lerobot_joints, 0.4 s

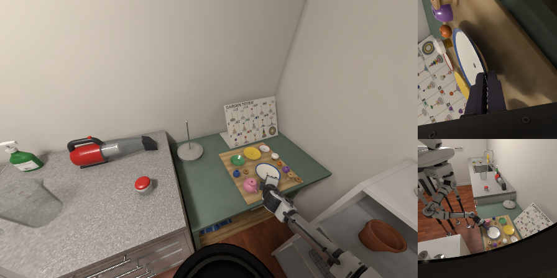R joints 90 78 -118 122 7 -44 -12, 737 -186 35, 82 -10 -57, -57 7 -82, 4. Torso joints 670. Base. Head 14 40. Camera 253 20 691, 74 18 -65, 23 -97 0
{"j1.pos": 90.4, "j2.pos": 78.4, "j3.pos": -118.4, "j4.pos": 121.8, "j5.pos": 7.1, "j6.pos": -43.9, "j7.pos": -12.2, "grip.pos": 3, "t1.pos": 670.1, "forward.pos": 0.0, "left.pos": 0.0, "turn_left.pos": 0.0, "pan.pos": 13.5, "tilt.pos": 40.3}

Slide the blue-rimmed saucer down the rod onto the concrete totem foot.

{"j1.pos": 92.3, "j2.pos": 78.7, "j3.pos": -116.7, "j4.pos": 124.5, "j5.pos": 5.4, "j6.pos": -44.4, "j7.pos": -11.9, "grip.pos": 0, "t1.pos": 670.1, "forward.pos": 0.0, "left.pos": 0.0, "turn_left.pos": 0.0, "pan.pos": 13.5, "tilt.pos": 40.3}
